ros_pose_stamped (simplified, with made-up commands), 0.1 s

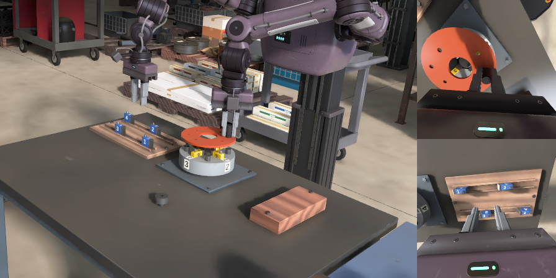R 541 -275 142, 0 0 -100, -7 -100 0, 32. L 503 53 125, 1 0 -100, -66 75 0, 16. Base. Camera 1679 924 660, -73 -58 -36, -65 76 8
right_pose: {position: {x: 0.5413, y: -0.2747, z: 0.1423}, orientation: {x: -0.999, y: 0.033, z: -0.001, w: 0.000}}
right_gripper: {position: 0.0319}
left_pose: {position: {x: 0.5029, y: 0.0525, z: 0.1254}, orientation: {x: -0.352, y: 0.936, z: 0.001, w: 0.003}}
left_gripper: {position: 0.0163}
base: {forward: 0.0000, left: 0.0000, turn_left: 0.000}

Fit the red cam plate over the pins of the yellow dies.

right_pose: {position: {x: 0.5407, y: -0.2743, z: 0.1424}, orientation: {x: -0.999, y: 0.033, z: -0.001, w: 0.000}}
left_pose: {position: {x: 0.5028, y: 0.0521, z: 0.1274}, orientation: {x: -0.352, y: 0.936, z: -0.004, w: 0.005}}
left_gripper: {position: 0.0000}
base: {forward: 0.0000, left: -0.0001, turn_left: 0.000}
